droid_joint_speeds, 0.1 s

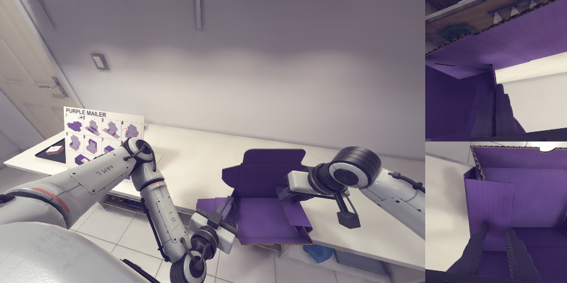R joints 63 30 -65 105 59 -90 47, 500 -77 98, 27 17 -95, -33 94 7, 32. L joints 68 25 -131 126 -18 -104 121, 430 106 48, 93 -4 -37, 5 100 1, 2. Torso joints 368. Base. Head 26 38. Camera 147 38 550, 71 35 -62, 44 -90 0

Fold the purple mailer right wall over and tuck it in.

[0.04, 0.02, 0.07, 0.02, 0.08, -0.08, 0.07, 0.75, 0.00, 0.00, 0.00, 0.00, -0.01, 0.00, 0.00, 1.00, 0.001, 0.000, 0.000, 0.00, 0.00, 0.00]
